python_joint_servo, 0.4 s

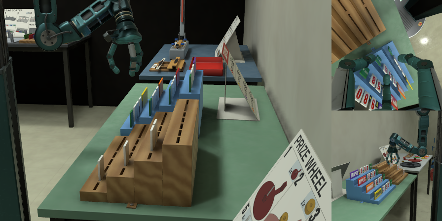R joints -2 -7 131 -42 -110 -118, 326 -62 232, 1 0 -100, -18 98 0, 61, tips 0 -39 153, 33 19 152, -33 19 153. Torso joints 844. Base. Camera 143 -1437 519, 21 93 -30, 97 -22 -1
arm.servo_j([-0.030, -0.118, 2.280, -0.741, -1.918, -2.065])
arm.gripper.move(0.061)
arm.move_thumb(0.000, -0.039, 0.153)
arm.move_index(0.033, 0.019, 0.152)
arm.move_middle(-0.033, 0.019, 0.153)
torso.move(0.844)
base.move(0.000, 0.000, 0.000)

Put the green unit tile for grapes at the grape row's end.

arm.servo_j([-0.107, -0.282, 2.391, -0.750, -1.928, -1.979])
arm.move_thumb(0.000, -0.038, 0.153)
arm.move_index(0.034, 0.019, 0.152)
